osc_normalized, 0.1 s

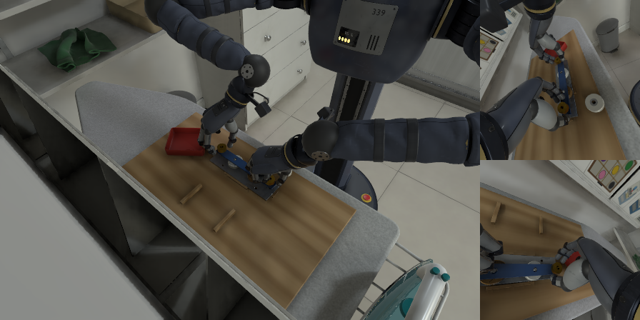R 445 -219 936, 0 1 -100, 77 -63 0, 33, tips 15 23 124, 23 71 125, 7 70 125, -10 40 66, -21 39 60. L 473 -58 935, 0 0 -100, -9 100 0, 34, tips 15 -22 125, 23 -71 125, 6 -71 125, -10 -40 66, -21 -39 59. Base. Camera 859 129 1536, -52 -36 -78, -52 85 -5

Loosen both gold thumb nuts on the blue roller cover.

[0.000, 0.004, -0.003, 0.001, -0.001, -0.251, 0.32, 0.000, 0.000, 0.000, 0.000, 0.000, 0.000, 0.000, 0.000, 0.000, 0.000, 0.000, 0.000, 0.000, 0.000, 0.000, 0.000, 0.000, 0.000, -0.001, -0.002, -0.254, 0.30, 0.000, 0.000, 0.000, 0.000, 0.000, 0.000, 0.000, 0.000, 0.000, 0.000, 0.000, 0.000, 0.000, 0.000, 0.000, 0.000, 0.000, 0.000]
